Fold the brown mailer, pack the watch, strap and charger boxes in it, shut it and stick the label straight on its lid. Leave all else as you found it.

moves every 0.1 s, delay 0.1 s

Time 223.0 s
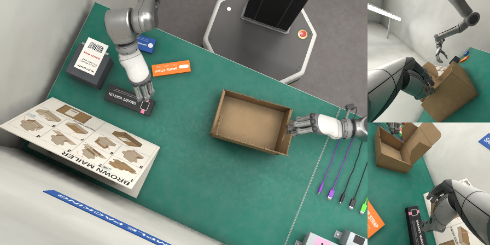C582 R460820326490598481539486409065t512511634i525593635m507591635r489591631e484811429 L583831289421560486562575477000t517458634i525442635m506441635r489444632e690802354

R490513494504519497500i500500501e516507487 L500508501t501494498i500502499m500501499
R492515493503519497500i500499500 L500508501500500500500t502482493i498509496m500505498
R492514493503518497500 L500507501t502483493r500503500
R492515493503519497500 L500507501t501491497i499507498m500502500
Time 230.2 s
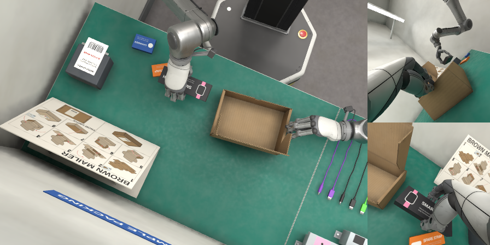C582 R499826327513599510462514409053t513515634i525584635m507584635r489584631e472803423 L583835289420558488559578479000t518452633i525438637m507443635r489448632e687805354

R559500502493494507500t500514498
R558500496495495505500t500514498
R556500489t500514498
R554500485t500514498
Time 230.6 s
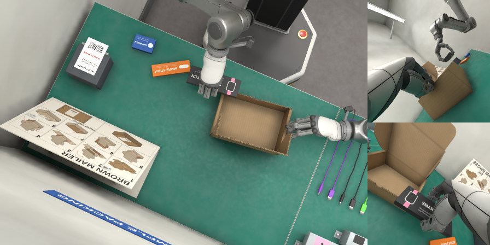C582 R523826327501600500469500405053t513515634i525584635m507584635r489584631e484810418 L583835289420558488559578479000t518452633i525438637m507443635r489448632e687805354

R547500479t500514498e535506463
R539501475t499514498e529501463
R528502468t499514499
R520503464t499514499
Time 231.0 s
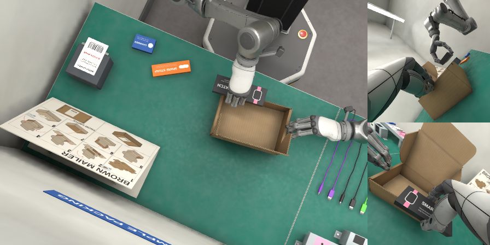C582 R542826318500600500470500405053t513515634i525584635m507584635r489584631e498813403 L583835289419558488559578479000t518452633i525438637m507443635r489448632e687805354

R515503461t499514498
R512503463t499514498r500498500e507488467
R508502471t499514498e498486471
R504501482t499514498e494488480
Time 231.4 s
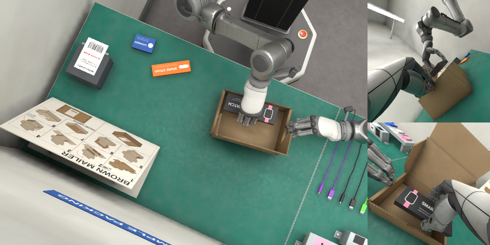C582 R550828303500600501470501404053t513515634i525584635m507584635r489584631e504811389 L583835289419558488559578479000t518452633i525438637m507443635r489448632e687805354

R501500492t499514498e496494490
Rt499514498
Rt499514498
Rt499514498
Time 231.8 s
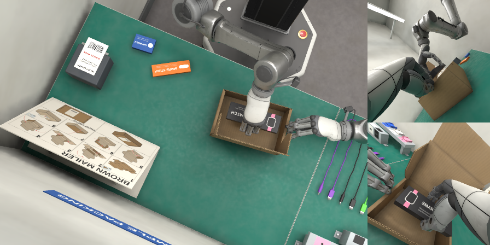C582 R551828298500600500470500404053t513515634i525584635m507584635r489584631e503808384 L583835289419558488559578479000t518452633i525438637m507443635r489448632e687805354

Rt499514498
Rt499514498
R498499501t499514498
Rt499514498
Rt499514498
Rt498514498
Rt498514498
Rt498514498
Rt498514498e508504503
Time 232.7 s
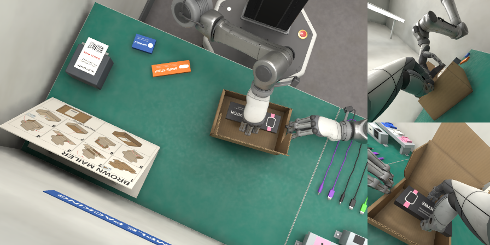C582 R551828298500600500470500404053t513515634i525584635m507584635r489584631e502808384 L583835289419558488559578479000t518452633i525438637m507443635r489448632e687805354

Rt498514498i500492499e521511510
Rt498514498e533515516
Rt498514498e538515517
R499500501500500501500t498514498e529510512
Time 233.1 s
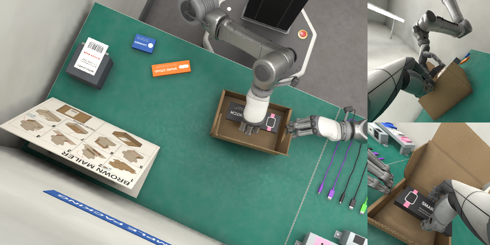C582 R551828298501600500470500404053t513515634i525584635m507584635r489584631e510811388 L583835289419558488559578479000t518452633i525438637m507443635r489448632e687805354

Rt498514498
Rt498514498
Rt498514498
Rt498514498
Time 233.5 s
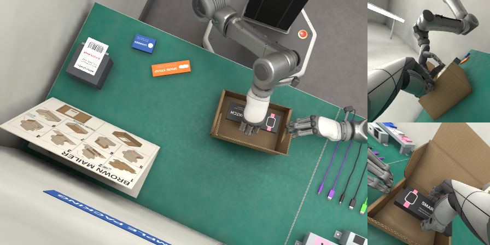C582 R551828298500600500470500404053t513515634i525584635m507584635r489584631e517814391 L583835289419558488559578479000t518452633i525438637m507443635r489448632e687805354

Rt498514498
R500503501t498514498
R500509501t498514498e493499501
R499520501t498514498e482497500
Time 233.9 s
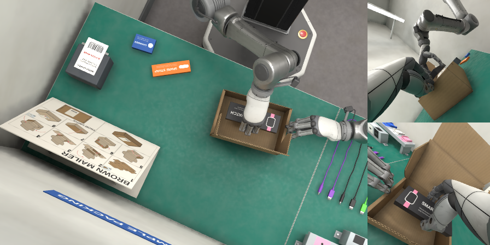C582 R551829298500600500470500404053t513515634i525584635m507584635r489584631e517814391 L583835289419558488559578479000t518452633i525438637m507443635r489448632e687805354

R498529500t498514498e474495498
R498534500t498514498e479497500
R499532500t498514498e490500504
R500527501t498514498e499502506
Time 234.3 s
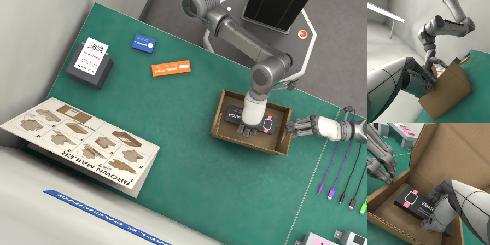C582 R551841298499600500470500404053t513515634i525584635m507584635r489584631e509813391 L583835289420558488559578479000t518452633i525438637m507443635r489448632e687805354

R500521501t498514498e501502505
R499514501t498514498
R499509501t498512499i499493500
Rt499506500i500497500m500498500r500499500
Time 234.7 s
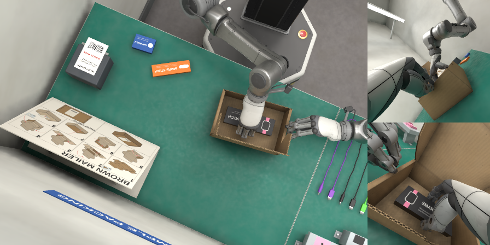C582 R551849298500600500470500404053t513515634i525584635m507584635r489584631e509814394 L583835289419558488559578479000t518452633i525438637m507443635r489448632e687805354

Rt500499500i500500499m500501500r500501500
Ri500501500
Ri500501500m500501500r500501500
Rt500500499i500501500m500501500r500501500
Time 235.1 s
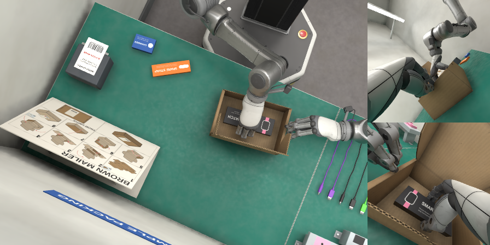C582 R551850298500600500470500404057t512513634i525586635m507586635r489586631e509814394 L583835289419558488559578479000t518452633i525438637m507443635r489448632e687805354

Rt500499500i500502500m500502500r500502500
Rt499495500i500506500m500506500r500507500
R499500500t499496500
Rt500498500
Rt500501500
R499495501
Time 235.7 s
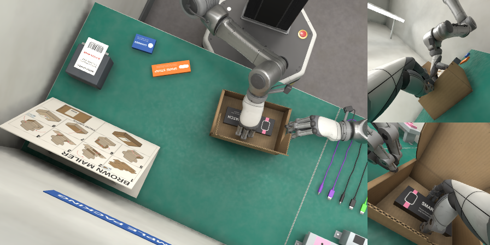C582 R551850298500600500470500404067t512509634i525591635m507591635r489592631e509814394 L583835289419558488559578479000t518452633i525438637m507443635r489448632e687805354

R499489501
R500477502e498496493
R500465502e488490484
R497460508e484489484
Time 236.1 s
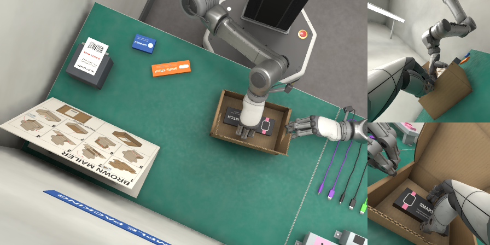C582 R551845298500600500470500405065t512510634i525591635m507592635r489592631e508813393 L583835289419558488559578479000t518452633i525438637m507443635r489448632e687805354

R494462516e486494493
R490470529e492503512
R485479542e493509528
R478486547e487509536
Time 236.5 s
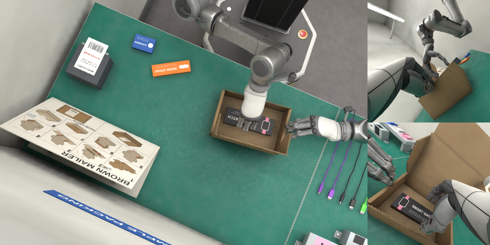C582 R549831304500600500470500404065t512510634i525591635m507592635r489592631e503811392 L583835289419558488559578479000t518452633i525437637m507443635r489448632e687805354

R471490544e479505536
R461494535e471499535
R453497527e465494535
R448500521e463490534
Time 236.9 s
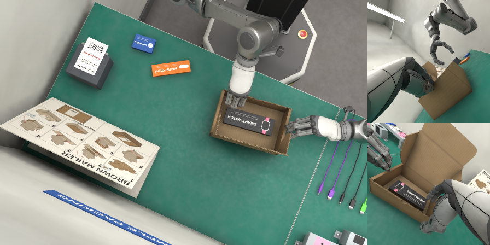C582 R539826321500600499470499404065t512510634i525591635m507592635r489592631e495813407 L583835289419558488559578479000t518452633i525437637m507443635r489448632e687805354

R447502518502499500500t500502500i500499500m499499500r500499500e463487532
R449507516506496500500m499500500r500497500e462483529
R450513514509493500500t500507500i499497500m500498500r500495500e461478523
R453517514510490500500t500502500i500498500r500499500e461474522
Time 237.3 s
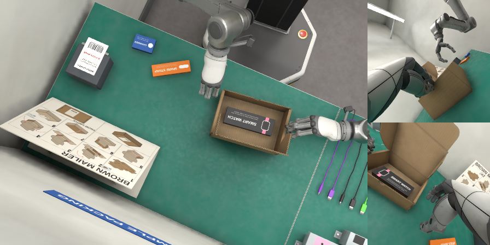C582 R518827329500600503473503404064t512511634i525591635m506591635r489591631e480808421 L583835289420558488559578479000t518452633i525438637m507443635r489448632e687805354

R455517516509488500500t500503500i500496500m500495500r500497500
R459514519503487499500t500503500i500498500m500499500
R462510522497486499500t500499500i500499500r500499500
R465506524492485499500t500499500m500499500r500499500
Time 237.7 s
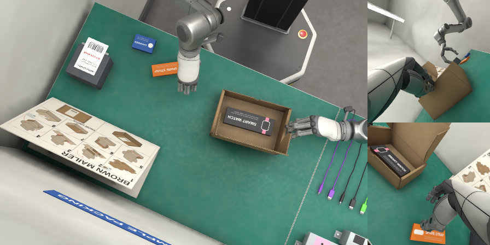C582 R500834336499599514489514402056t513515634i525587635m506588635r489588631e465797432 L583835289419558488559578479000t518452633i525438637m507443635r489448632e687805354

R467504523491486498500t500504500i500497500m500497500
R473503519492489498500t500501500i500499500m500498500
R481502513494492499500
R490501507
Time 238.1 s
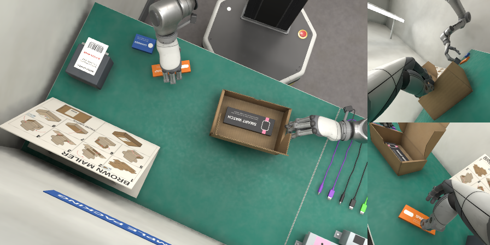C582 R487836345500600503508503400053t513517634i525586635m506586635r489587631e456784452 L583835289420558488559578479000t518452633i525438637m507443635r489448632e687805354

R496500503499498500500
R500500500
hold
hold
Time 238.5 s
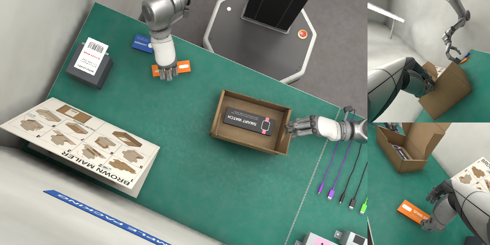C582 R484836347500600500513500401054t513516634i525586635m506587635r489587631e455781455 L583835289420558488559578479000t518452633i525438637m507443635r489448632e687805354

hold
hold
R501499500
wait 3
R501500500e509511503
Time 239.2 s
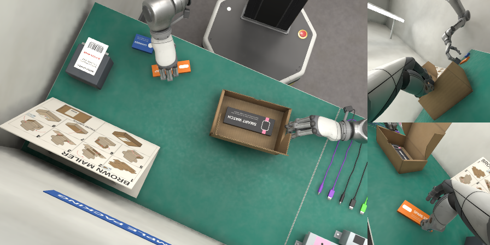C582 R484836347500600500513500401054t513516634i525586635m506587635r489587631e455781455 L583835289420558488559578479000t518452633i525438637m507443635r489448632e687805354

Re520523505
Re529532506
Re532533505
Re535533503
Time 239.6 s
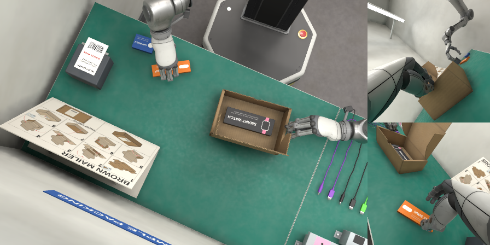C582 R484836346500600500513500401054t513516634i525586635m507587635r489587631e462788457 L583835289420558488559578479000t518452633i525438637m507443635r489448632e687805354

Re532529500
hold
hold
hold
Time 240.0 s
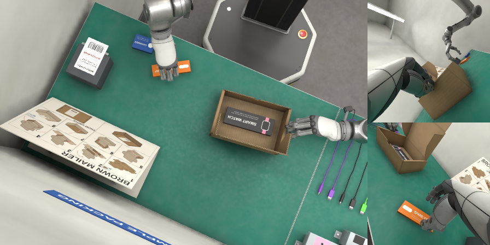C582 R485836347500600500513500401054t513516634i525586635m507587635r489587631e473799457 L583835289420558488559578479000t518452633i525438637m507443635r489448632e687805354

R500505501
R500512501
R500521501500501500500
R500526500
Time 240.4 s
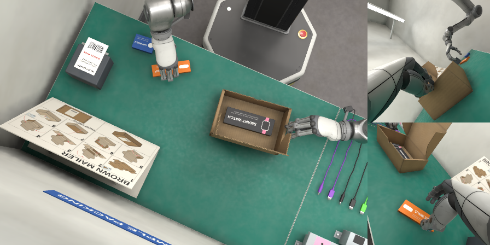C582 R485838347500600500513500401054t513516634i525586635m507587635r489587631e474800457 L583835289420558488559578479000t518452633i525438637m507443635r489448632e687805354

R500525500
R500520500499500500500
R500514501
R500509501
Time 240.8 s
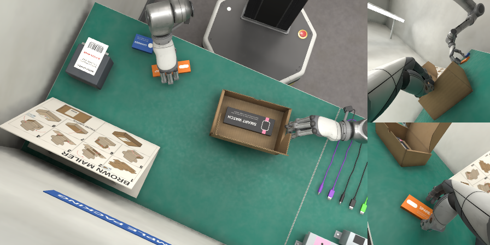C582 R484848346500600500512500401054t513516634i525586635m506587635r489587631e478802458 L583835289420558488559578479000t518452633i525438637m507443635r489448632e687805354

hold
R500501500
hold
Rt500503500i500497500m500497500r500496500
Rt501504500i500495500m500495500r500495500
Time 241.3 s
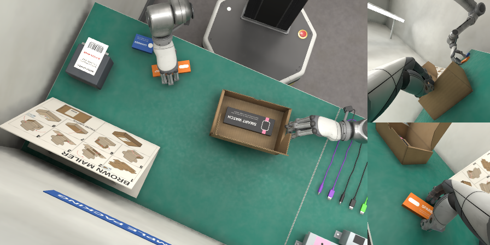C582 R485851347500600500512500401054t513516634i525586635m507587635r489587631e479803458 L583835289420558488559578479000t518452633i525438637m507443635r489448632e687805354

Ri500495500m500495500r500495500
Rt501504500i500495500m500495500r500495500
Ri500495500m500495500r500495500
Rt501503500i500495500m500495500r500495500
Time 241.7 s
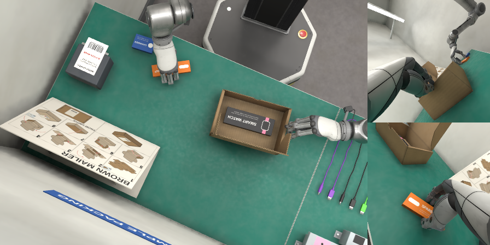C582 R485850347500600500512500401045t514520634i525581635m506581635r489581631e479803458 L583835289420558488559578479000t518452633i525438637m507443635r489448632e687805354

Rt500503500i500495500m500495500r500495500
Rt500499500i500498500m500495500r500495500
Rt500503500m500500499
Rt501509499i499497499m500500499r500499500
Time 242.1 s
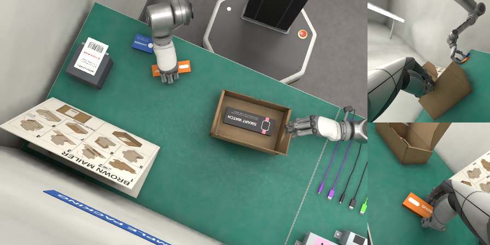C582 R485850346500600500512500401040t514520634i525576636m506576636r489575632e479803458 L583835289420558488559578479000t518452633i525438637m507443635r489448632e687805354

Rt501515497i499494498m500499499r500499500
Rt501514498m500497500r500498499
R500497501t501513498i500492499m500496500
R500493501t501512498m500495499
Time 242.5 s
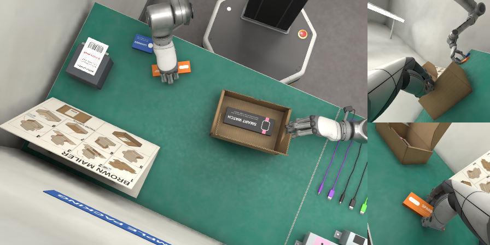C582 R485850347500600500512500401038t514523634i525576635m506576635r489575632e479803458 L583835289420558488559578479000t518452633i525438637m507443635r489448632e687805354

R500485500t501513498m500496499
R501477498501501500500t501513498r500499500e495498495
R502471495503503499500t501513498e494500488
R504470491505506497500t501513497
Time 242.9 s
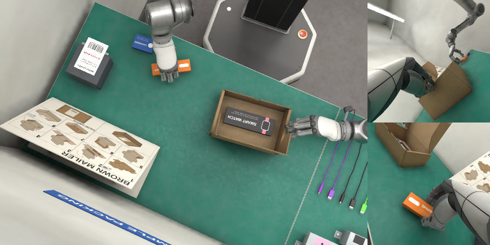C582 R485845346500600500511500401037t514522634i525575636m507576635r489575631e477802458 L583835289420558488559578479000t518452633i525438637m507443635r489448632e687805354

R505470485508509496500t501513497
R507472479510512495500t501513497
R509472476512514495500t501513498r500498499
R509473476513515495500t501513498
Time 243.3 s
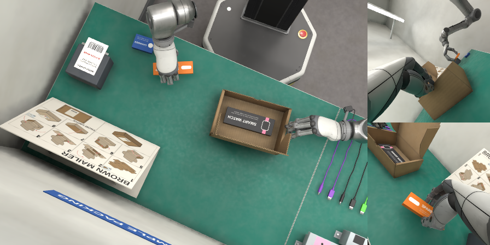C582 R487833341506599509500509400037t514522634i525575636m507576635r489575632e474803445 L583835289420558488559578479000t518452633i525438637m507443635r489448632e687805354

R513475478510514496500t500513498
R518480481506512498500t501513498r500499500
R529489488500509501500t501513497
R541499494493507506500t500513497
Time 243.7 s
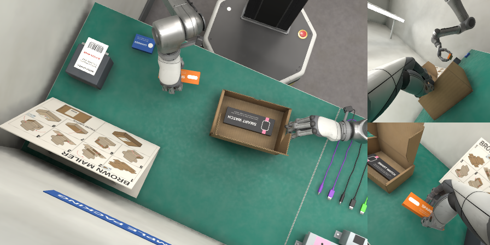C582 R492823332515597521481524405037t514522634i525575636m507576635r489575631e474805425 L583835289420558488559578479000t518452633i525438637m507443635r489448632e687805354

R550505498489505509500t500513497
R555508499487504510500t500513498
R557507496488502508500t500513498
R557505492492501505500t500513498
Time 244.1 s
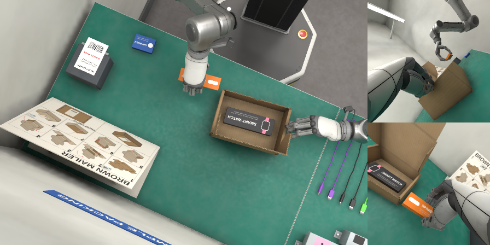C582 R511824329505600508471509405037t514522634i525575636m507576635r489575631e486812422 L583835289420558488559578479000t518452633i525438637m507443635r489448632e687805354

R554503488496501503500t500513498m500496498
R552501485t500513498
R547501481t500513497e531504469
R539501477500499499500t500513498e525501468
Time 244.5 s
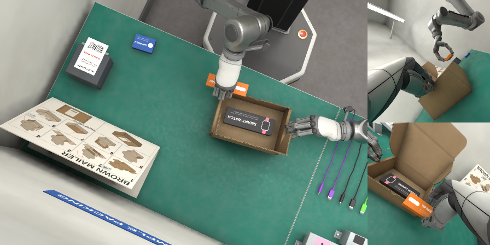C582 R533826324499600500469500405037t514522634i525575636m507576635r489575631e502817415 L583835289419558488559578479000t518452633i525438637m507443635r489448632e687805354

R529501471t500513498e520497468
R522502466t500513498e507491463
R516503462t500513498e492484458
R512503462t500513498e487481457
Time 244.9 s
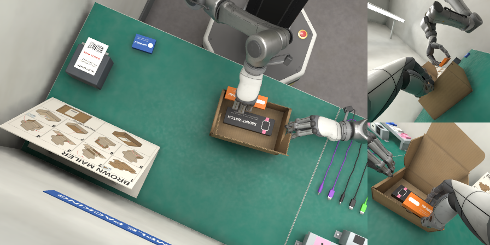C582 R547827312500600500470500405037t514522634i525575636m507576635r489575631e510816400 L583835289419558488559578479000t518452633i525437637m507443635r489448632e687805354

R508502468t500513497e492484466
R505501478t500513497e495489477
R502501489t500513497e496493488
Rt500513498e497497495
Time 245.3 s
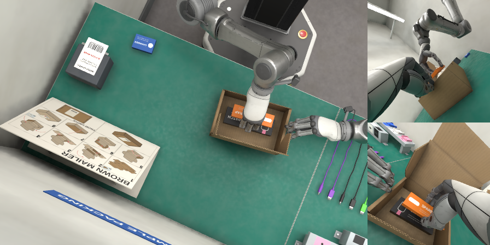C582 R551828299500600501470500405037t514522634i525575636m507576635r489575631e506810386 L583835289419558488559578479000t518452633i525437637m507443635r489448632e687805354

Rt500513498
R499499501t500513498
Rt500513498
Rt500513498
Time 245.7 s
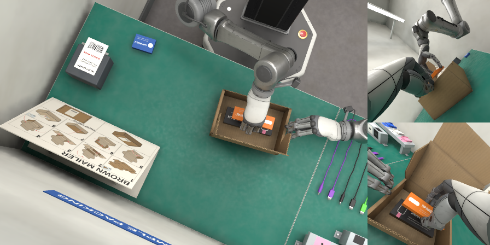C582 R551828298500600500470500405037t514522634i525575636m507576635r489575631e506809385 L583835289419558488559578479000t518452633i525437637m507443635r489448632e687805354

Rt500513498
R498500501t500513497
Rt500513497
Rt500513497
Rt500513498
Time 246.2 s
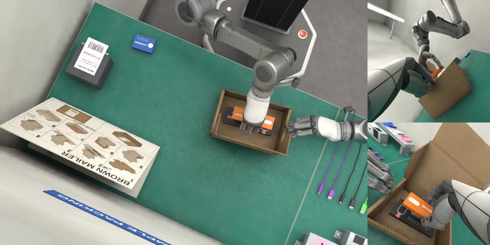C582 R551828298500600500470500405037t514522634i525575636m507576635r489575631e505809385 L583835289419558488559578479000t518452633i525437637m507443635r489448632e687805354

Rt500513498
Rt500513498
R498499501t500513498 L496505502 B500501500
R496499502t500513498 L494505503 B500503500
R494500502t500513498 L492505503 B500506500
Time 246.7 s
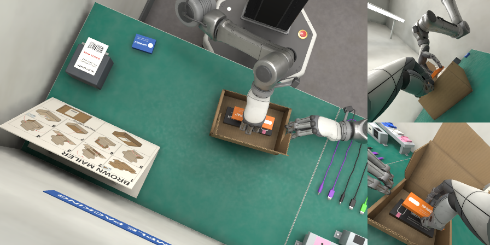C582 R551828298500600500470500405037t514522634i525575636m507576635r489575631e505809385 L583835289419558488559578479000t518452633i525438637m507443635r489448632e687805354

R492500503t500513497 L490505504 B500508500
R490499503t500513497 L488505504 B499510500
R488499504t500513497 L486505505 B499512500
R486500505t500513498i499493498 L485505506e494501496 B499514500
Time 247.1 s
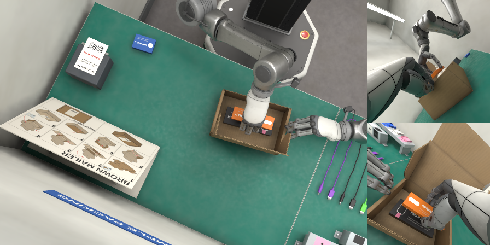C582 R551828297500600500470500405037t514522634i525575636m507576635r489575631e506809386 L583835288419558488559578479000t518452633i525438637m507443635r489448632e688805353

R485500505t500513498 L484505506 B499515500
R484499505t500513498 L483505506 B499516500
R484499505t500513498 L482505506 B499516500
R484500506t500513498 L482505506 B499516500
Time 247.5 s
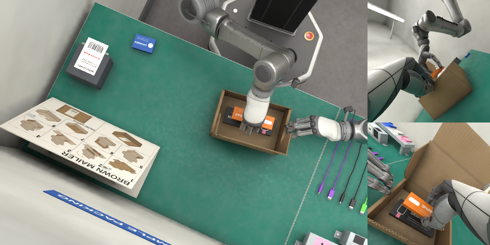C582 R551828297500600500470500405037t514522634i525575635m507576635r489575631e508809387 L583835289420558488559578479000t518452633i525438637m507443635r489448632e692806351

R484500505t500513498e487498506 L482505506 B499516500
R484499505t500513498e487498506 L482505506 B499516500
R485499504t500513498e489498506 L483505506 B499516500
R486500504t500513497e491499506 L485505505 B499514500
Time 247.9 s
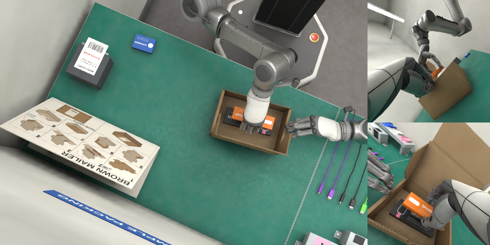C582 R551828297500600500470500405037t514522634i525575635m507576635r489575631e510809388 L583835288420558488559578479000t518452633i525438637m507443635r489448632e695807348

R488499504t500513497e492499505 L487505505 B499512500
R489500504t500513497e493499505 L488505504 B499510500
R491500504t500513498e494499504 L490504504 B500509500
R493500503t500513498m499496499 L492505504 B500507500
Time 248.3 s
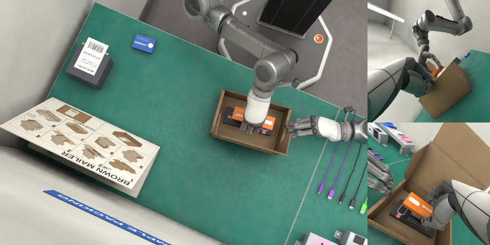C582 R551828297500600500470500405037t514522634i525575635m507576635r489575631e511808390 L583835288420558488559578479000t518452633i525437637m507443635r489448632e698808346

Rt500513498
Rt500513498 L497504502
Rt500513498 L497504502
Rt500513498
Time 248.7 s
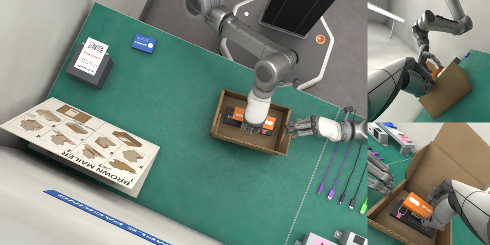C582 R552828297500600500470500405037t514522634i525575635m506576635r489575631e512808390 L583835288419558488559578479000t518452633i525436637m507443635r489448632e699809346

Rt500513498
Rt500513497
Rt500513497
Rt500513497
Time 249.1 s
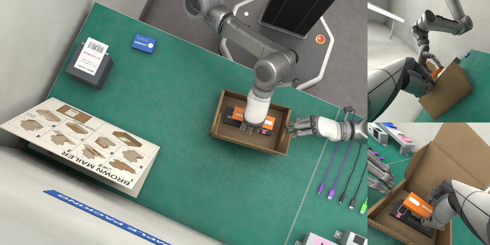C582 R551828297500600500470500405037t514522634i525575635m506576635r489575631e512808390 L583835288420558488559578479000t518452633i525437637m507443635r489448632e699809346

Rt500513498
Rt500513498
Rt499513498
Rt499513498 L499499501500500500500
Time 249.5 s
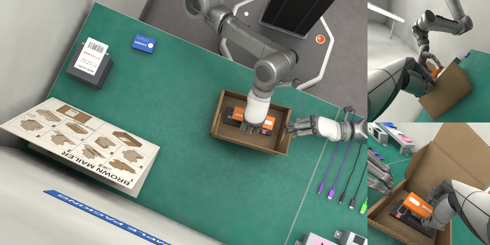C582 R551828297500600500470500405037t514522634i525575635m506576635r489575631e512808390 L583835289420558488559578479000t518452633i525437637m507443635r489448632e699809346

R499501501501500502500t499513498
R499503502501500505500t499513498
R499513502501500506500t499513497
R499526502501500504500t499513497 Lt500499500
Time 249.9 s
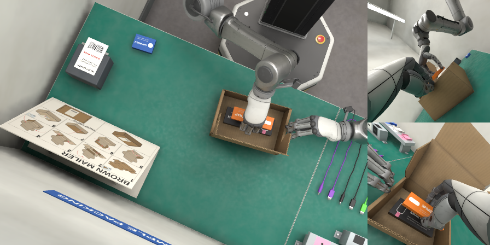C582 R551829298496600501470500405037t514522634i525575635m506576635r489575631e512808389 L583834288419558488559578479000t518452633i525440636m507443635r489448632e699809346

R499532502501500502500t499513497 L500502501
R500530502t499513498
R500522501t499513498
R500515501t499512498
